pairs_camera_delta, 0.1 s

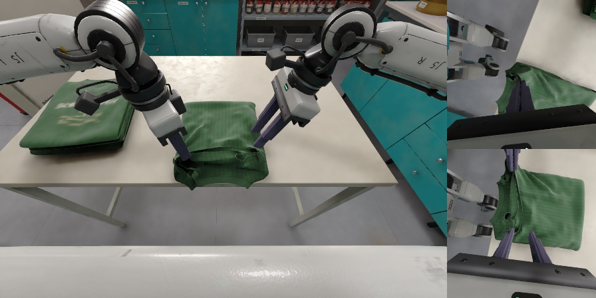R 94 -36 441, -34 54 77, -3 -83 56, 40. L -98 11 406, 14 57 81, -52 -66 55, 3. Base. Head 0 55. Camera 1223, 0 -57 -82

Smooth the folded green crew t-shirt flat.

L: position x=-2 y=+4 z=-4 rotation rx=+0.7 ry=+3.1 rz=+4.4 grip=-3 | base forward=+0 left=+0 turn_left=+0.0
